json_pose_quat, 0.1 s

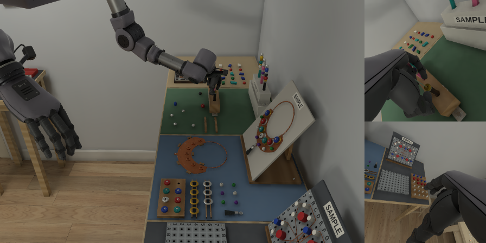R 430 -399 373, 0 0 -100, 100 0 0, 96, tips 15 -12 123, 26 105 124, 5 106 125, -16 106 122, -40 102 103. L 426 434 86, 0 3 -100, 18 -98 -3, 14, tips 15 -26 109, 23 -67 110, 5 -43 74, -11 -40 66, -27 -37 59. Base. Camera 942 -742 777, -42 72 -55, 87 49 -1
{"right": {"position": [0.430, -0.399, 0.373], "rotation": [0.000, -0.707, -0.707, 0.000], "gripper": 0.096, "thumb": [0.015, -0.012, 0.123], "index": [0.026, 0.105, 0.124], "middle": [0.005, 0.106, 0.125], "ring": [-0.016, 0.106, 0.122], "little": [-0.040, 0.102, 0.103]}, "left": {"position": [0.426, 0.434, 0.086], "rotation": [0.016, -0.996, -0.090, -0.003], "gripper": 0.014, "thumb": [0.015, -0.026, 0.109], "index": [0.023, -0.067, 0.110], "middle": [0.005, -0.043, 0.074], "ring": [-0.011, -0.040, 0.066], "little": [-0.027, -0.037, 0.059]}, "base": [0.000, 0.000, 0.000]}

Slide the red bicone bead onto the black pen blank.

{"left": {"position": [0.425, 0.433, 0.095], "gripper": 0.015}}
